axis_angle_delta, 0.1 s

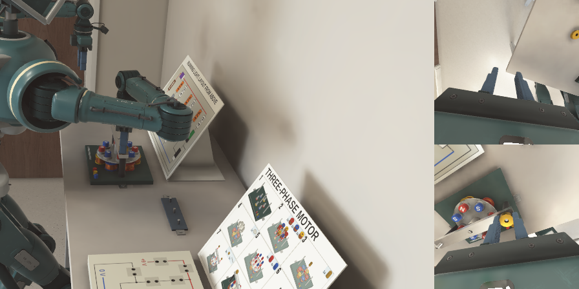R 325 -117 115, -1 0 -100, -53 -85 0, 26. L 438 461 176, 0 0 -100, -21 -98 0, 37. Base. Camera -470 -1583 896, 56 72 -41, 82 -56 13

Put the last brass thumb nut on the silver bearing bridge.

right position: 0.1 0.0 0.1; rotation: -0.02 -0.01 -1.00 28.5; gripper: 0.0
left position: 0.0 0.0 0.0
base: 0.0 0.0 0.0
